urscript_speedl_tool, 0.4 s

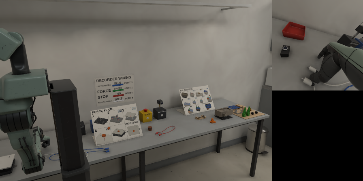R -782 868 1379, -20 98 2, 12 0 99, 47, tips 19 11 149, 20 102 150, 8 53 90, -14 48 80. Base. Camera 1707, -1 28 96, 100 3 0

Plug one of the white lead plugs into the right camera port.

speedl(in_tool([0.002, -0.048, -0.004, 0.00, 0.00, 0.02]), a=5)
rq_move(149)
set_thumb([0.003, -0.003, 0.000])
set_index([0.000, 0.000, 0.000])
set_middle([0.000, 0.000, 0.000])
set_ring([0.000, 0.000, 0.000])
set_base([0.000, 0.000, 0.000])
